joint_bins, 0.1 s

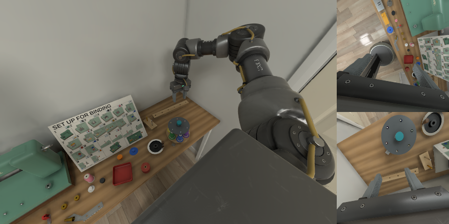R joints 106 54 -120 90 -73 9 136, 523 -470 245, 0 0 -100, 20 98 0, 60. L joints 150 40 -122 131 -69 40 -133, 379 279 482, 0 0 -100, 78 -62 0, 110. Torso joints 812. Base. Camera 112 -51 748, 53 -43 -73, -63 -78 0

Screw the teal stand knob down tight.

129 129 128 129 128 128 128 139 128 128 128 128 128 128 128 255 128 128 128 128
